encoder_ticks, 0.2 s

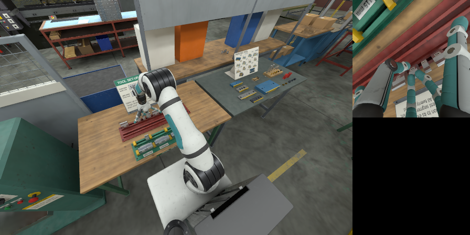R joints -6 47 85 0 47 7, 667 65 117, 0 0 -100, 100 -2 0, 18, tips 0 -17 146, 107 -35 134, 10 14 146, -10 13 146, -112 -36 130. Torso joints 806. Camera 9 151 877, 54 -30 -79, -49 -87 0
1978,2587,3019,2046,2588,2129,18,0,-17,146,107,-35,134,10,14,146,-10,13,146,-112,-36,130,806

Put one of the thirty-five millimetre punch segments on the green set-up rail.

1998,2643,2919,2044,2628,2111,17,0,-17,146,111,-36,130,10,14,146,-9,13,146,-113,-36,129,806
